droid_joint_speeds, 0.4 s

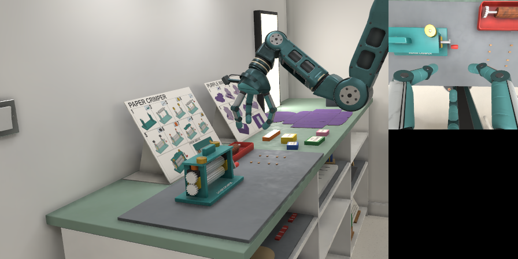R joints 30 14 117 37 -101 131, 457 -141 1046, 12 -5 -99, -82 -57 -7, 70, tips 0 -43 152, 37 21 152, -37 22 152. Torso joints 812. Base. Camera 560 1089 1277, 6 -98 -19, -100 -4 -7

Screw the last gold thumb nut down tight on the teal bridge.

[0.04, -0.10, 0.13, -0.01, 0.01, 0.01, 0.53, 0.000, 0.000, 0.000, 0.000, 0.000, 0.000, 0.000, 0.000, 0.000, 0.000, 0.000, 0.000, 0.000]
